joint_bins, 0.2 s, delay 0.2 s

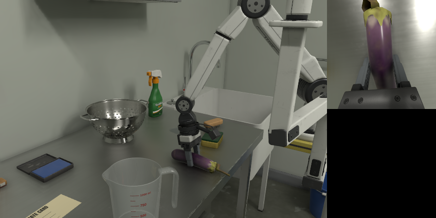R joints -29 36 118 10 37 22, 407 191 920, -21 1 -98, 2 100 0, 38. Camera 32 937 1374, 52 -79 -32, -83 -56 1

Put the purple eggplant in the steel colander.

131 115 126 129 144 135 107
